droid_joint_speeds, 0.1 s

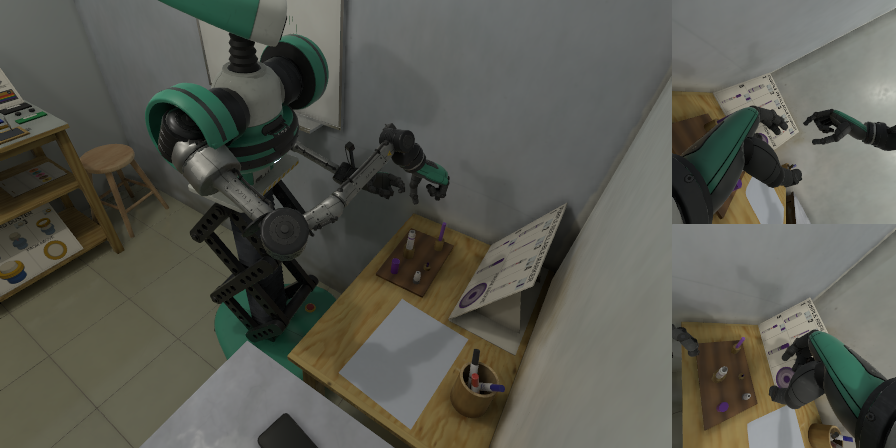R joints 63 13 -63 98 41 -77 31, 479 114 301, 4 2 -100, 76 65 4, 29, tips 15 17 124, 16 78 125, 6 44 74, -10 40 66, -21 39 60. L joints -42 10 5 118 -23 33 132, 342 186 240, 55 -80 26, -83 -56 1, 68, tips 15 -6 124, 24 -88 126, 6 -88 125, -10 -40 66, -22 -39 60. Torso joints 319. Base. Camera 633 -717 916, -34 67 -66, 89 46 1

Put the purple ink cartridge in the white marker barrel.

[-0.01, 0.02, 0.01, 0.03, 0.01, 0.00, 0.00, 0.70, 0.000, 0.000, 0.000, 0.000, 0.000, 0.000, 0.000, 0.000, 0.000, 0.000, 0.000, 0.000, 0.000, 0.000, 0.000, -0.01, -0.01, -0.01, 0.01, -0.01, -0.01, -0.01, 0.29, 0.000, 0.000, 0.000, 0.000, 0.000, 0.000, 0.000, 0.000, 0.000, 0.000, 0.000, 0.000, 0.000, 0.000, 0.000, 0.000, 0.069, 0.007, 0.03]
